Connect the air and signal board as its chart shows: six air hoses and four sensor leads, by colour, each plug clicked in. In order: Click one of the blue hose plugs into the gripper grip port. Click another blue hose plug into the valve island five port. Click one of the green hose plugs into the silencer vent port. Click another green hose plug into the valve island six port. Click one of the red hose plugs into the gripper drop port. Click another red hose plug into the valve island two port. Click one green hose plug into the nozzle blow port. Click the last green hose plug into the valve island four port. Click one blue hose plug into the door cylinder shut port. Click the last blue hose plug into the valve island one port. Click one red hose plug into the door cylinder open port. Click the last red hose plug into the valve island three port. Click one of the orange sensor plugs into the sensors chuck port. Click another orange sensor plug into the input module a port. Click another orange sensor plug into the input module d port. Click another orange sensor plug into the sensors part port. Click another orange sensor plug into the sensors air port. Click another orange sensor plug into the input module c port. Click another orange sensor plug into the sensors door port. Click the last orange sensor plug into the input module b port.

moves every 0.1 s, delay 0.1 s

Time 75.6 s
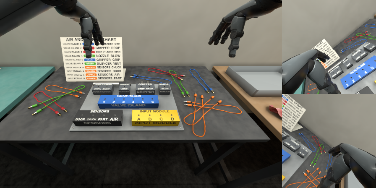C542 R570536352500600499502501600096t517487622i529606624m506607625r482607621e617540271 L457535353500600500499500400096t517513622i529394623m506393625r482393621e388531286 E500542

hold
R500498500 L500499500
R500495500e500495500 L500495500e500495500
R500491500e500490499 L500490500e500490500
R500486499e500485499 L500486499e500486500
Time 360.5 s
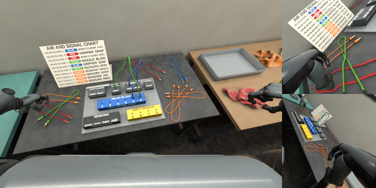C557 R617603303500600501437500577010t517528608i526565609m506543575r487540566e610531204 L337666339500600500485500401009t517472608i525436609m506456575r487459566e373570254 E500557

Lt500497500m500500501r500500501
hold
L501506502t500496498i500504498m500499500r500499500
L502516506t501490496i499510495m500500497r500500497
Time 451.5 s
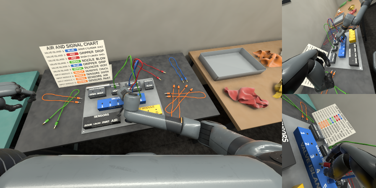C557 R473657345508596526439484577021t517529623i525566624m506566625r486565621e566613278 L380603307500600500435500424010t517472608i526435610m506456574r487460567e383534208 E500557

R498499498
hold
R500500500
hold
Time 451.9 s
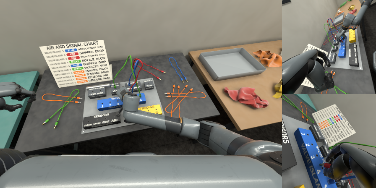C557 R472657345508596526439484577021t517528623i525566624m506566625r486565621e566613278 L380603307500600500435500424010t517472608i526435610m506456574r487460567e383534208 E500557

hold
Rt500503500i500496500m500495500r500495500
hold
Ri500496500m500494499
Rt500503500i500496500m500494499r500495500
Ri500496500m500495500r500495500
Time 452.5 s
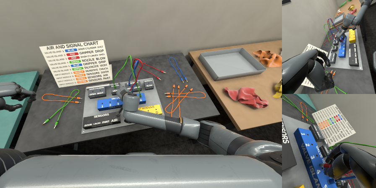C557 R472657345508596526439484577013t517531623i525562624m506560624r486560621e566613278 L380603307500600500435500424010t517472608i526435610m506456574r487460567e383534208 E500557

Rt500498500i500496500m500501500
Ri500495500r500495500
Ri500495500r500495500
Ri500495500
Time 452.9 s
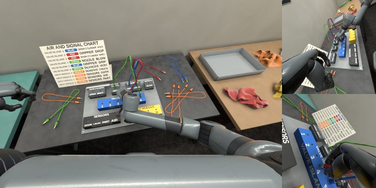C557 R472657345508596526439484577012t517530623i524557625m506560624r487555621e566613278 L380603307500600500435500424010t517472608i526435610m506456574r487460567e383534208 E500557

Rt500501500i500497500r500499500
Rt501512497i500495497m500497499
Rt502519495i499492496m500495498
Ri499492496
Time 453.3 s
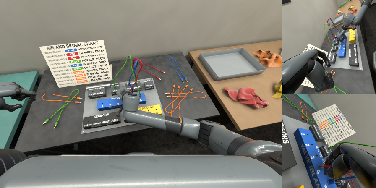C557 R472657345508596527439484577009t516532623i524554624m506559624r487553621e566613278 L380603307500600500435500424010t517472608i526435610m506456574r487460567e383534208 E500557

Rt502517495i499489496m500494498r500499500
Rt503519493i499487495m500493497
Rt504522491i499486494m500491496
L500500500
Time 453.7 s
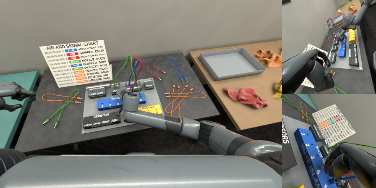C557 R472657345508596526439484577006t516534623i524553624m506560624r487552621e566613278 L380603307500600500435500424010t517472608i526435610m506456574r487460567e383534208 E500557

Rt504523491i499486494m500489496r500499500
Rt504524491i499485494
hold
Rt504527488i499484492m500487494r500499500
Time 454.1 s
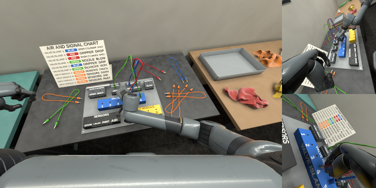C557 R472657345508596526439484577004t516535622i524551624m506559625r487551621e566613278 L380603307500600500435500424010t517472608i526435610m506456574r487460567e383534208 E500557

Rt505530486i499483491m500486493
Rt506533484i498481490m500485493
hold
Rt506534483i498480490m500484492r500498500
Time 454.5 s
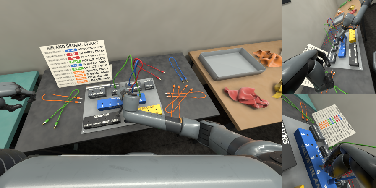C557 R472657345508596526439484577003t516536622i524551624m506559625r487550621e566613278 L380603307500600500435500424010t517472608i526435610m506456574r487460567e383534208 E500557

Rt503518494i499490496m500491497r500499500
Rt500499500i500500499m500499500r500501500
Rt500499500i500501500m500501500r500502500
Rt500498500i500502500m500501499r500503500
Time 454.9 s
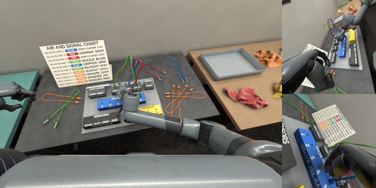C557 R472657345508596526439484577005t516534623i524552624m506560626r487550621e566613278 L380603307500600500435500424010t517472608i526435610m506456574r487460567e383534208 E500557

Rt500499499i500502500m500502499r500503500
Rt500498500i500503500m500502499r500504500
Rt501493500i501513500m500506499r499508499
Rt501494501i501513501m500504500r499513500
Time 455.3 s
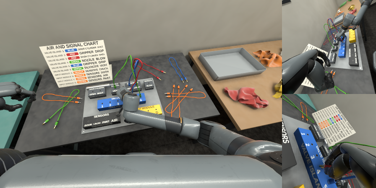C557 R472657345508596526439484577010t516532623i524554624m506563625r487554621e566613278 L380603307500600500435500424010t517472608i526435610m506456574r487460567e383534208 E500557

Rt501497501i501509501m500502500r499509500
Rr499507501
Rr500502500
hold
hold
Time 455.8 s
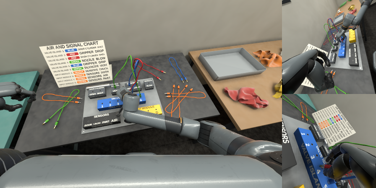C557 R472657345508596526439484577021t517528624i525565625m506566625r486565621e566613278 L380603307500600500435500424010t517472608i526435610m506456574r487460567e383534208 E500557

R501501501
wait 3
Rt500505500i499494500m500495500r500495500
hold
Rt500505500i499494500m500495500
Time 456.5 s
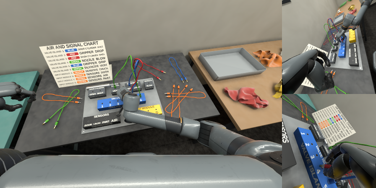C557 R472657345508596526439484577020t517529624i525565625m506565625r486565621e566613278 L380603307500600500435500424010t517472608i526435610m506456574r487460567e383534208 E500557

Rt500505500i499493500m500494500r500495500
Rt500505500i499494500m500494500r500495500
Rt500499500i499493500m500500499
Rt501509497i500495498m500497498r501493500
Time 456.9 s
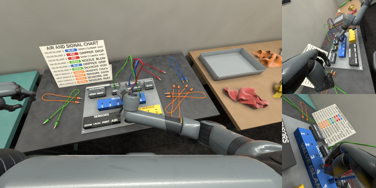C557 R472657345508596527439484577009t517532624i524557626m506559626r486558621e566613278 L380603307500600500435500424010t517472608i526435610m506456574r487460567e383534208 E500557

Rt503524490i499488494m500494496
Rt504535484i499483491m500490496
Rt503527489i499487494m500491496
Ri499489495m500489495
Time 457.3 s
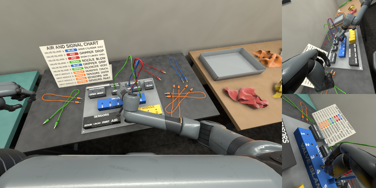C557 R472657345508596526439484577004t517536623i524553624m506560625r487552621e566613278 L380603307500600500435500424010t517472608i526435610m506456574r487460567e383534208 E500557

Rt504523490m500487494
hold
hold
hold
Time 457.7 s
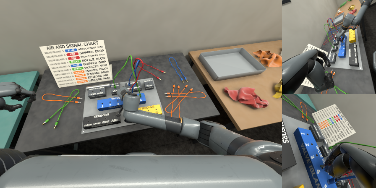C557 R472657345508596527439484577003t517537623i524553624m506561625r487551621e566613278 L380603307500600500435500424010t517472608i526435610m506456574r487460567e383534208 E500557

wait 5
Rt501512496i500494497m500493497
Rt499500500i500499500m500499500
Rt500499500i500501500m500501500r500501500
Rt500499500i500502500m500502500r500502500
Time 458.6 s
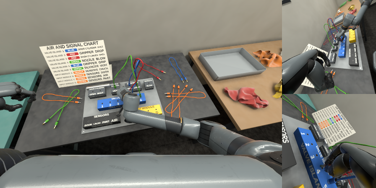C557 R472657345508596526439484577005t517536623i524554624m506561626r487551621e566613278 L380603307500600500435500424010t517472608i526435610m506456574r487460567e383534208 E500557

Rt501499500i500503500m500502500r500503500
Rt501498499i500503500m500503499r500504500
Rt501493500i501511500m500505499r499511500
Rt500493500i501509500m500503499r499511500
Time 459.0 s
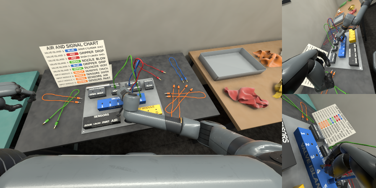C557 R472657345508596526439484577009t517534623i524556624m506564626r487554621e566613278 L380603307500600500435500424010t517472608i526435610m506456574r487460567e383534208 E500557

Rt500495501m500501500r499509500
Ri500502501m500499500
Rr500502500
hold
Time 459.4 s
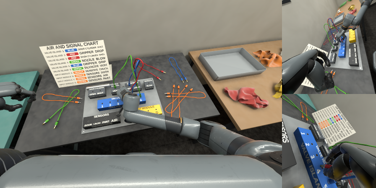C557 R472657345508596526439484577022t517528623i525565625m506566625r486565621e566613278 L380603307500600500435500424010t517472608i526435610m506456574r487460567e383534208 E500557

R501500500m500499500
R502501501
hold
R501500501
hold
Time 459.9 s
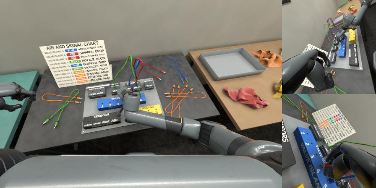C557 R473657345508596527439484577021t517528623i525565625m506565625r486566621e566613278 L380603307500600500435500424010t517472608i526435610m506456574r487460567e383534208 E500557

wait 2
Rt500505500i499494500m500494500r500495500
hold
Ri499493500m500494500r500495500
Rt500504500i499493499m500494499r500495500
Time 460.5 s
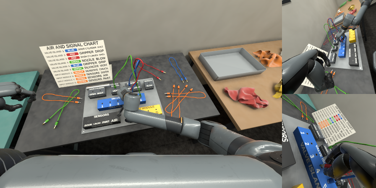C557 R473657345508596526439484577014t517531624i525561625m506561625r486562621e566613278 L380603307500600500435500424010t517472608i526435610m506456574r487460567e383534208 E500557

Rt500499500i499493499m500499499r500495500
Rt500501499i500498499m500499499r501494500
Rt501516495i499493497m500496498r501493500
Rt503530488i499487494m500492497
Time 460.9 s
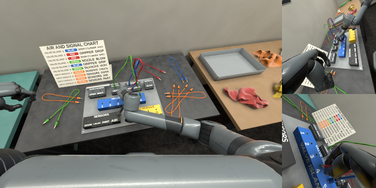C557 R473657345508596527439484577011t517530624i524556625m506559624r487557621e566613278 L380603307500600500435500424010t517472608i526435610m506456574r487460567e383534208 E500557

Rt503528489r500497500
Rt504525490i499486495m500490496
Rm500488495
Ri499486494
